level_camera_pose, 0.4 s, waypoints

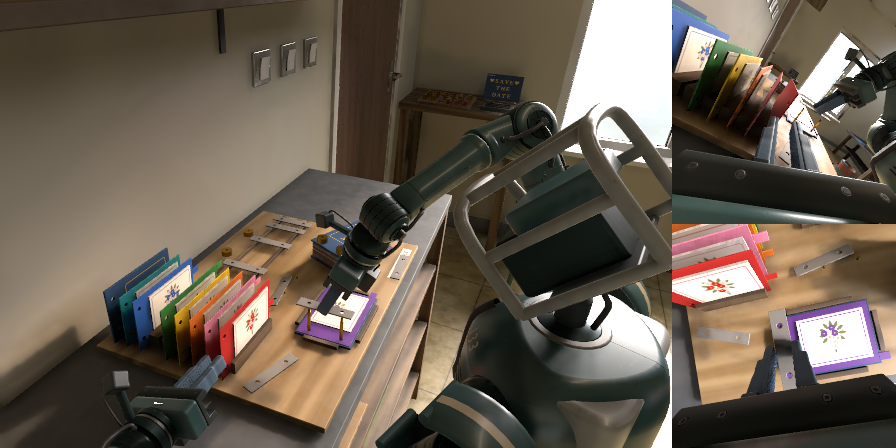R 7 531 708, -39 91 16, 36 0 93, 21. L -168 548 563, 37 0 93, 87 -35 -35, 16. Base. Camera 625, 2 47 88, 100 -4 0
R502633427461591516536500593021 L458637391537500593587465465016 B500500500

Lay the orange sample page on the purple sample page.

R502633427461591515536500593000 L444640398538496592593498462016
